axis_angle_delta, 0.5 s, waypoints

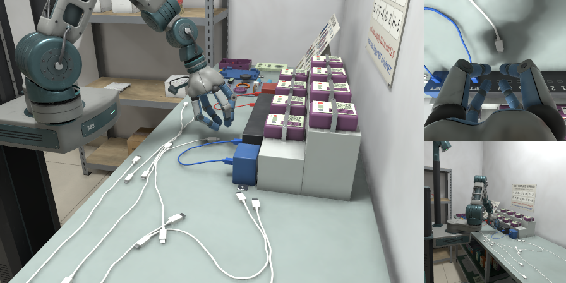R 495 145 872, 42 1 -91, 61 73 30, 31, tips 0 -25 157, 25 0 158, 0 25 158, -25 0 158. Base. Camera 743 -795 1276, -26 86 -44, 96 28 -1

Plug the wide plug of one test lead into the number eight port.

position: -0.6 0.1 -0.3; rotation: -0.26 -0.04 0.96 2.3; gripper: 3.0; thumb: 0.0 0.1 0.0; index: -0.1 0.0 0.0; middle: 0.0 0.0 0.0; ring: 0.0 0.0 0.0
base: 0.0 0.0 0.0
